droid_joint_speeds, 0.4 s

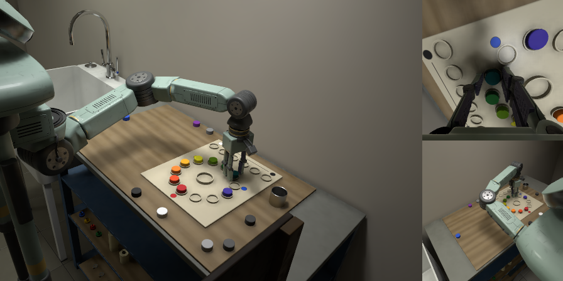R joints -11 106 85 87 77 95 27, 692 -314 42, 5 0 -100, -97 26 -5, 38. Torso joints 579. Base. Camera -28 -850 678, 64 58 -51, 71 -70 9

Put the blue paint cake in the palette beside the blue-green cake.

[0.01, 0.04, -0.04, -0.04, -0.04, 0.04, 0.01, 0.68, 0.000, 0.000, 0.000, 0.000]
